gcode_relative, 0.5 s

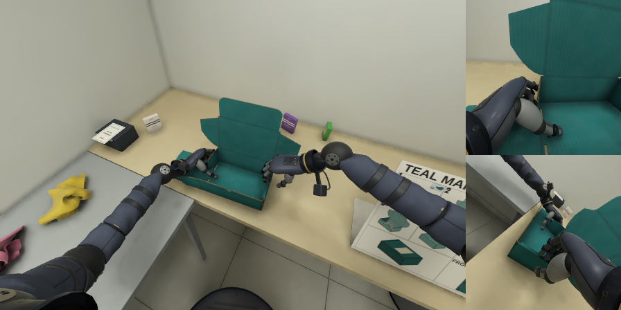R 490 -91 96, 6 12 -99, 26 96 14, 23, tips 15 27 125, 21 66 125, 4 63 124, -12 68 121, -27 69 109. L 603 125 26, 16 -74 -65, -95 6 -30, 63, tips 23 6 124, 15 -99 126, 6 -43 75, -10 -40 66, -21 -39 60. Base. Head 6 49. Camera 120 7 644, 66 7 -75, 10 -99 0

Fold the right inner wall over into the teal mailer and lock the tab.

T1 G91 G1 X-0.5 Y-0.1 Z10.9 A0.0 B0.0 C0.0 S48.7
T1 M100 (thumb) -0.1 -12.6 -0.1
T1 M100 (index) 0.0 14.8 1.1
T1 M100 (middle) -0.2 16.6 -1.4
T1 M100 (ring) 0.1 13.0 -0.5
T1 M100 (little) 0.7 13.1 0.0
T2 G91 G1 X0.0 Y0.0 Z0.0 A0.0 B0.0 C0.0 S59.2
T2 M100 (thumb) 1.3 0.9 0.1
T2 M100 (index) -0.3 -1.5 -0.5
